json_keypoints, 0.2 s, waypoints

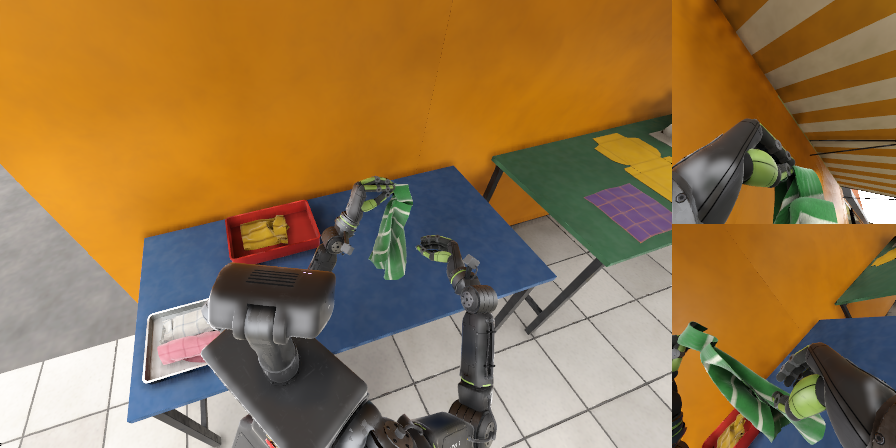R 540 -13 1170, -7 96 -27, 100 8 0, 15, tips 15 32 124, 21 62 125, 4 62 125, -12 64 121, -28 65 109. L 532 117 1324, 81 -54 22, -4 -43 -90, 0, tips 13 -39 125, 21 -46 124, 4 -49 126, -13 -47 122, -27 -49 109. Base. Camera -55 -211 1909, 50 45 -74, 66 -75 -2
{"right": {"points": [548.6, -127.7, 1202.3, 522.3, -13.9, 1169.7, 556.9, -11.3, 1169.6], "thumb": [15.5, 32.4, 123.6], "index": [20.9, 62.1, 125.0], "middle": [4.3, 62.2, 125.0], "ring": [-12.5, 63.8, 121.2], "little": [-27.7, 65.3, 109.4]}, "left": {"points": [434.7, 181.9, 1297.4, 531.6, 112.5, 1314.6, 532.5, 121.1, 1332.6], "thumb": [12.7, -39.1, 125.0], "index": [21.0, -45.6, 124.0], "middle": [3.8, -49.1, 126.0], "ring": [-12.5, -46.9, 121.7], "little": [-27.4, -49.2, 109.1]}, "base": [0.0, 0.0, 0.000]}

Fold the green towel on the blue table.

{"right": {"points": [509.3, -114.5, 1205.7, 504.2, 1.4, 1169.8, 541.2, -3.0, 1169.5], "thumb": [15.4, 30.6, 123.9], "index": [20.9, 62.9, 125.2], "middle": [4.3, 62.6, 125.2], "ring": [-12.5, 63.7, 121.3], "little": [-27.7, 65.2, 109.4]}, "left": {"points": [435.6, 182.7, 1297.5, 532.5, 113.3, 1314.9, 533.4, 121.9, 1332.9], "thumb": [18.8, -70.3, 110.6], "index": [19.0, -31.8, 117.5], "middle": [5.3, -39.1, 120.6], "ring": [-12.5, -48.5, 121.5], "little": [-27.5, -49.9, 109.1]}, "base": [0.0, -0.4, 0.000]}
